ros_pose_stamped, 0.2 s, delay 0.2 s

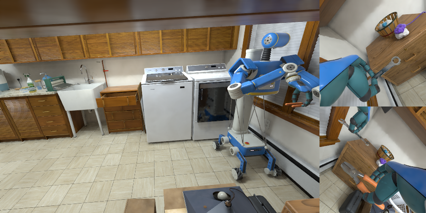R 541 -124 956, 5 -1 -100, 100 1 5, 45, tips 15 18 124, 21 76 125, 4 79 125. L 680 68 973, 1 2 -100, -99 -13 -1, 2, tips 18 -34 107, 19 -56 108, 6 -45 64. Base. Camera 1271 -1020 1281, -93 3 -35, 6 100 -6
right_pose: {position: {x: 0.5406, y: -0.1236, z: 0.9557}, orientation: {x: 0.705, y: 0.709, z: 0.014, w: 0.021}}
right_gripper: {position: 0.0447}
right_thumb: {thumb_x: 0.0150, thumb_y: 0.0178, thumb_z: 0.1240}
right_index: {index_x: 0.0215, index_y: 0.0765, index_z: 0.1254}
right_middle: {middle_x: 0.0039, middle_y: 0.0787, middle_z: 0.1251}
left_pose: {position: {x: 0.6798, y: 0.0683, z: 0.9729}, orientation: {x: -0.751, y: 0.661, z: 0.003, w: 0.010}}
left_gripper: {position: 0.0016}
left_thumb: {thumb_x: 0.0177, thumb_y: -0.0338, thumb_z: 0.1065}
left_index: {index_x: 0.0185, index_y: -0.0562, index_z: 0.1079}
left_middle: {middle_x: 0.0065, middle_y: -0.0447, middle_z: 0.0642}
base: {forward: 0.0000, left: 0.0000, turn_left: 0.000}

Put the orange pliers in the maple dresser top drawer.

right_pose: {position: {x: 0.5406, y: -0.1256, z: 0.9561}, orientation: {x: 0.705, y: 0.709, z: 0.016, w: 0.019}}
right_gripper: {position: 0.0299}
right_thumb: {thumb_x: 0.0165, thumb_y: 0.0436, thumb_z: 0.1172}
right_index: {index_x: 0.0204, index_y: 0.0592, index_z: 0.1213}
right_middle: {middle_x: 0.0041, middle_y: 0.0692, middle_z: 0.1230}
left_pose: {position: {x: 0.6797, y: 0.0663, z: 0.9733}, orientation: {x: -0.751, y: 0.661, z: 0.004, w: 0.011}}
left_gripper: {position: 0.0000}
left_thumb: {thumb_x: 0.0173, thumb_y: -0.0375, thumb_z: 0.1038}
left_index: {index_x: 0.0194, index_y: -0.0523, index_z: 0.1058}
base: {forward: 0.0311, left: -0.0445, turn_left: -0.071}
